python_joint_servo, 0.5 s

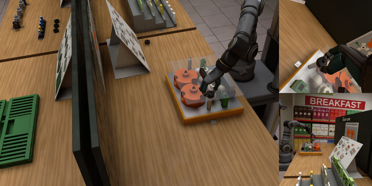R joints -32 2 23 99 -33 60 63, 368 304 139, -3 0 -100, 100 5 -3, 21, tips 7 23 104, 17 59 105, 3 54 105. Torso joints 394. Base. Camera 756 1114 949, -9 -74 -67, -98 19 -8
arm.servo_j([-0.556, 0.042, 0.396, 1.720, -0.572, 1.048, 1.107])
arm.gripper.move(0.021)
arm.move_thumb(0.007, 0.023, 0.104)
arm.move_index(0.017, 0.059, 0.105)
arm.move_middle(0.003, 0.054, 0.105)
torso.move(0.394)
base.move(0.000, 0.000, 0.000)

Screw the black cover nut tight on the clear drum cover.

arm.servo_j([-0.800, 0.561, 0.338, 1.048, -0.709, 1.935, 2.130])
arm.gripper.move(0.007)
arm.move_thumb(0.013, 0.036, 0.101)
arm.move_index(0.017, 0.053, 0.104)
arm.move_middle(0.003, 0.051, 0.104)
